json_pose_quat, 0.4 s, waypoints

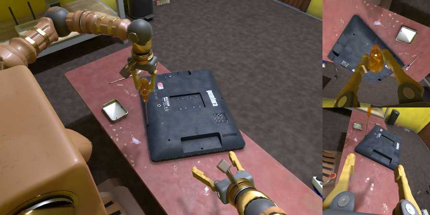R 434 -180 220, 26 84 -47, 96 -25 9, 100. L 443 179 248, 0 -1 -100, -54 84 -1, 31. Camera 111 -383 846, 39 55 -74, 81 -59 -1
{"right": {"position": [0.434, -0.180, 0.220], "rotation": [0.283, -0.663, -0.543, -0.431], "gripper": 0.100}, "left": {"position": [0.443, 0.179, 0.248], "rotation": [0.000, 0.283, -0.959, 0.003], "gripper": 0.031}}

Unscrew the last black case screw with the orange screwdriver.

{"left": {"position": [0.443, 0.178, 0.248], "rotation": [0.000, -0.239, -0.971, -0.002], "gripper": 0.022}}
